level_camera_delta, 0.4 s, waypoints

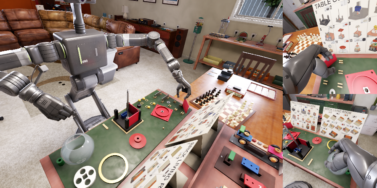R -286 439 433, 35 84 42, 78 -1 -63, 14, tips 15 26 124, 15 68 126, 6 43 74, -10 41 66, -21 39 59. L 322 546 733, -8 96 -27, -96 0 28, 29, tips 15 -25 124, 23 -69 125, 6 -70 126, -10 -40 66, -22 -40 59. Base. Camera 680, 4 59 80, 100 -7 0

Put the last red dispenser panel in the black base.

R500500500500500500501t500500500i500500500m500500500r500500500l500501499 L542512511502470499501t500500500i500500500r500500499l500500499 B500500500
